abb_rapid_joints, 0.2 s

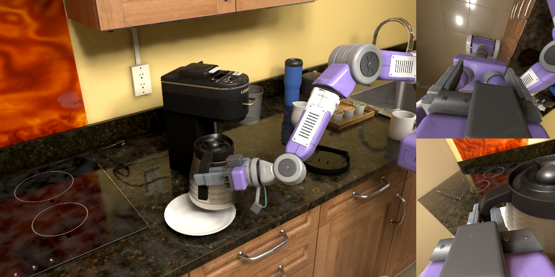R joints 4 67 -8 72 52 -60 -29, 700 -374 155, 65 -73 -22, -76 -63 -15, 23. L joints -50 11 -2 90 -13 94 48, 298 -6 481, 0 0 -100, 0 -100 0, 94. Torso joints 366. Camera 1112 326 664, -48 -76 -44, -84 55 -4
T_ROB_R: MoveAbsJ [3.8,67.5,-8.2,72.3,51.9,-59.6,-29.4], vmax, fine, tool0;
T_ROB_R: g_MoveTo 23.5;
T_ROB_L: MoveAbsJ [-49.6,11.5,-2.1,89.7,-13.0,93.8,48.2], vmax, fine, tool0;
T_ROB_L: g_MoveTo 94.0;
Set_torso [366.0];

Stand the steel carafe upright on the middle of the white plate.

T_ROB_R: MoveAbsJ [3.2,68.6,-8.6,69.8,45.6,-53.9,-29.4], vmax, fine, tool0;
T_ROB_R: g_MoveTo 0.0;
T_ROB_L: MoveAbsJ [-49.6,11.3,-2.1,89.9,-13.0,93.7,48.3], vmax, fine, tool0;
